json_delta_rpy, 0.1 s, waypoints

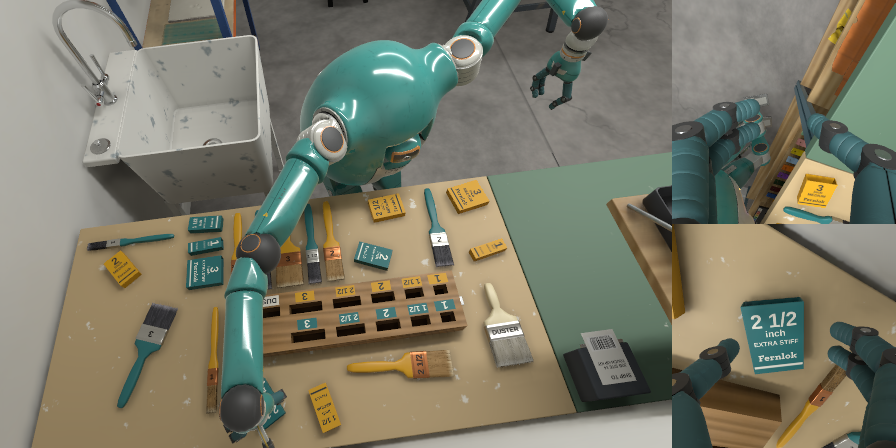R 478 -706 80, -5 -9 -99, -1 -100 9, 79, tips 0 -48 146, 12 47 147, -12 47 147. L 276 422 177, -1 1 -100, 99 -16 -1, 41, tips 0 29 146, 12 -29 147, -12 -29 147. Base. Camera 626 -547 1010, -41 24 -88, 59 81 -5

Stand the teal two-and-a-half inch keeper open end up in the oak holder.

{"right": {"position": {"x": 3.0, "y": 4.0, "z": -20.0}, "rotation": {"roll": 0.1, "pitch": 0.4, "yaw": 0.3}, "thumb": {"thumb_x": 0.0, "thumb_y": -0.3, "thumb_z": 0.0}, "index": {"index_x": 0.0, "index_y": 0.4, "index_z": 0.0}, "middle": {"middle_x": 0.0, "middle_y": -0.6, "middle_z": 0.4}}, "left": {"position": {"x": 0.3, "y": -0.1, "z": 0.6}, "rotation": {"roll": 0.1, "pitch": 0.1, "yaw": -0.1}, "grip": 0.32, "thumb": {"thumb_x": 0.0, "thumb_y": 0.0, "thumb_z": 0.1}, "index": {"index_x": 0.0, "index_y": -0.1, "index_z": -0.3}, "middle": {"middle_x": 0.0, "middle_y": -0.1, "middle_z": -0.3}}, "base": {"forward": -0.1, "left": -0.2, "turn_left": 0.0}}
